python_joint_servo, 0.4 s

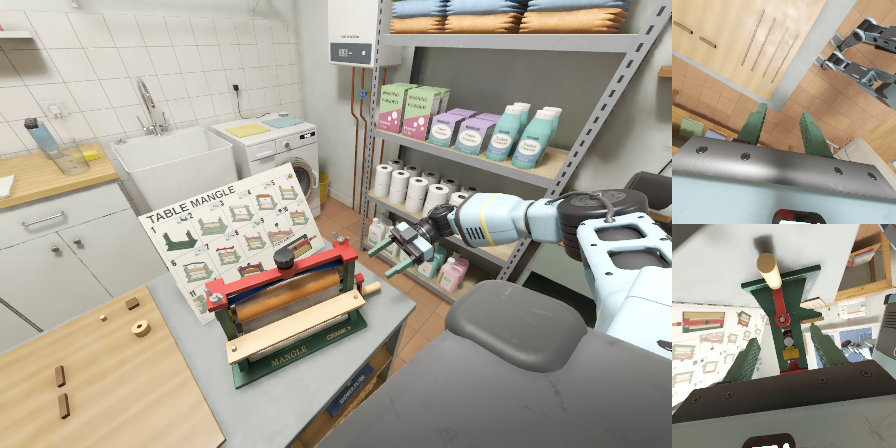R joints 90 75 -105 73 -9 73 -119, 441 -415 116, 16 92 -36, -99 17 -2, 70. L joints 116 78 -69 132 -68 110 -5, 306 344 327, 0 0 -100, -89 -46 0, 47. Torso joints 473. Base. Head -36 37. Camera 138 -51 588, 65 -47 -60, -59 -81 0
right.servo_j([1.565, 1.304, -1.828, 1.279, -0.164, 1.266, -2.084])
right.gripper.move(0.070)
left.servo_j([2.025, 1.361, -1.203, 2.299, -1.186, 1.922, -0.079])
left.gripper.move(0.047)
torso.move(0.473)
base.move(0.000, 0.000, 0.000)
head.move(-0.629, 0.646)

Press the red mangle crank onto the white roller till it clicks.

right.servo_j([1.620, 1.360, -1.791, 1.241, -0.209, 1.378, -2.015])
